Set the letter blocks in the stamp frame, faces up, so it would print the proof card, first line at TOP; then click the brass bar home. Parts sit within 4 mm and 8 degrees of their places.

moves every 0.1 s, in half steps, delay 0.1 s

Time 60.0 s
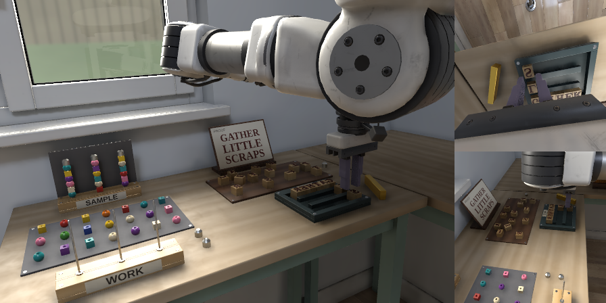C516 R566577428500600500413500450024e483497399

R431488536500442500500
R425490538500430500503
R425492540500424500500
R425494542500424500504
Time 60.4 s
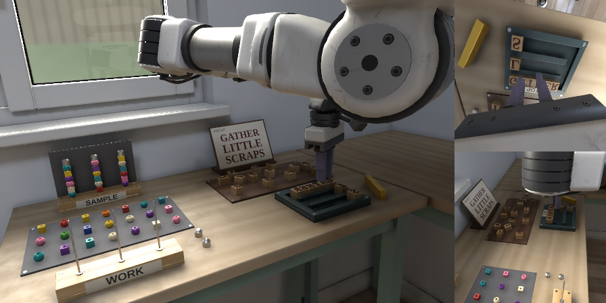C516 R551574436501600500446500416024e474495392

R425496540500424502500
R423498539500424502506
R423500539500424502500
R425500540500424500500
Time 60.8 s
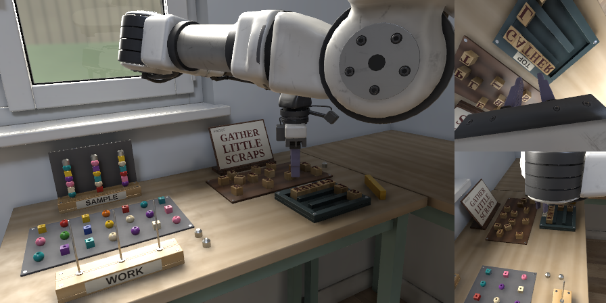C516 R535574445500600500498500400030e469495386

R425502540500424500500
R425504542502424500500
R425508540502424502500
R427510540500424502500
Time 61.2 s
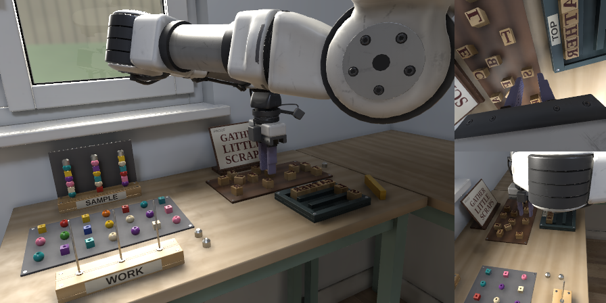C516 R520574453500600500551500414030e466495382

R429514538500426500500
R438514533500430500500
R451512524500444500500
R470508517500462502500
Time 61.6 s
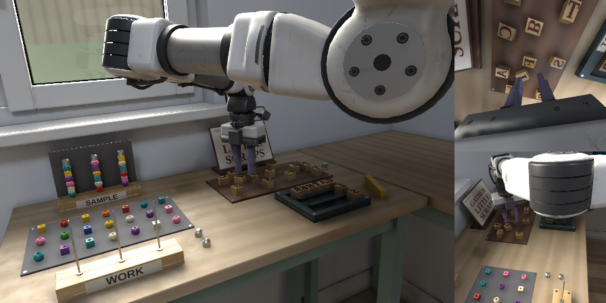C516 R506577460501600500586499449030e466497382

R487504509502482502500
R498502504502494500500
R498500500
hold
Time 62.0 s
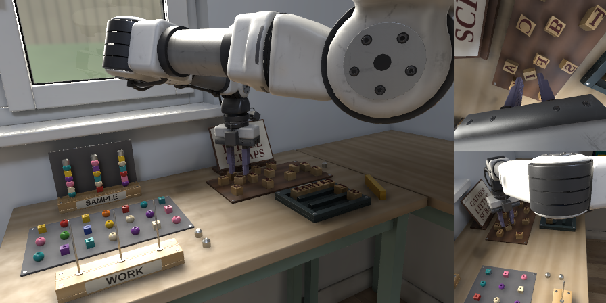C516 R505578461500600500590500457030e466497382

R500500500
R502506500
R502510500
R500512500
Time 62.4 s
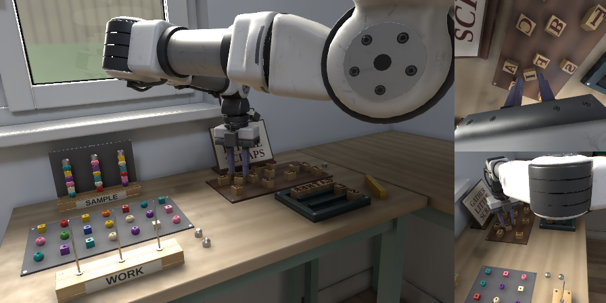C516 R505579461500600500590500456030e466498382

R500512500
R502514500
R502514500
R500512500
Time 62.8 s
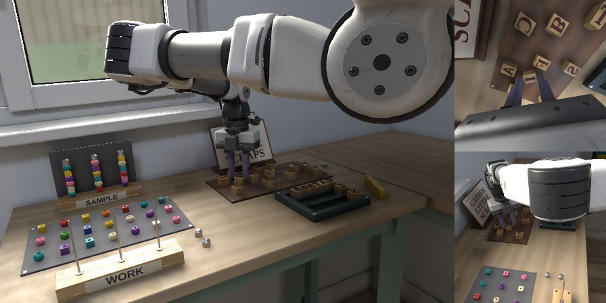C516 R505581461500600500590500456030e466499382

hold
R500502500
hold
hold
R500500500500500500484
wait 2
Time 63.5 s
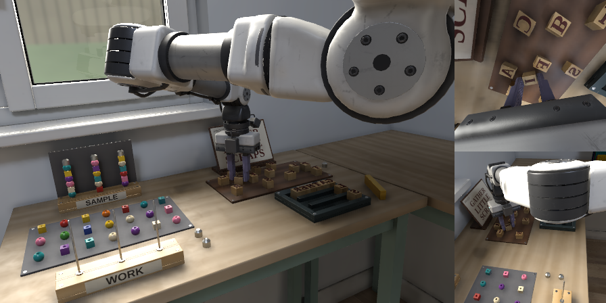C516 R505582461500600500590500456030e466500382

hold
hold
hold
R500490500
R500468500
